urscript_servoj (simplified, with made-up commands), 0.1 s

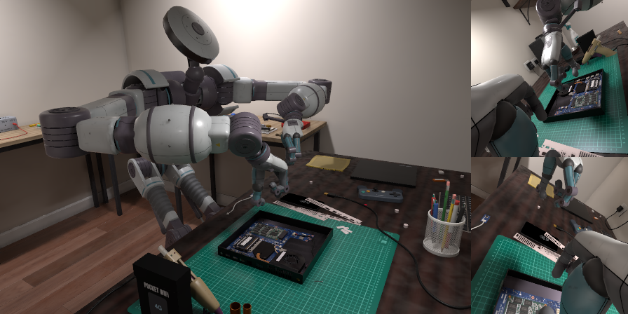R joints 126 56 -91 100 117 -63 -51, 720 -186 853, 1 0 -100, 3 100 0, 31, tips 24 22 136, 24 94 138, 9 55 93. L joints 120 57 -88 134 48 -43 47, 637 26 886, 24 -26 -94, -65 67 -35, 32, tips 24 -22 137, 24 -94 138, 9 -54 93. Torso joints 279. Base. Camera 1273 -864 1273, -68 67 -31, 71 71 -3
right: servoj([2.1980, 0.9756, -1.5896, 1.7529, 2.0457, -1.0946, -0.8910])
right: rq_move(188)
right: set_thumb([0.024, 0.022, 0.136])
right: set_index([0.024, 0.094, 0.138])
right: set_middle([0.009, 0.055, 0.093])
left: servoj([2.1001, 0.9979, -1.5401, 2.3314, 0.8316, -0.7517, 0.8259])
left: rq_move(186)
left: set_thumb([0.024, -0.022, 0.137])
left: set_index([0.024, -0.094, 0.138])
left: set_middle([0.009, -0.054, 0.093])
set_torso([0.279])
set_base([0.000, 0.000, 0.0000])

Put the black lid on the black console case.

right: servoj([2.1932, 0.9773, -1.5883, 1.7457, 2.0517, -1.0949, -0.9015])
right: set_thumb([0.024, 0.022, 0.137])
right: set_middle([0.009, 0.054, 0.092])
left: servoj([2.1007, 0.9889, -1.5413, 2.3259, 0.8322, -0.7564, 0.8263])
left: set_index([0.024, -0.095, 0.138])
set_base([-0.008, 0.009, 0.0117])
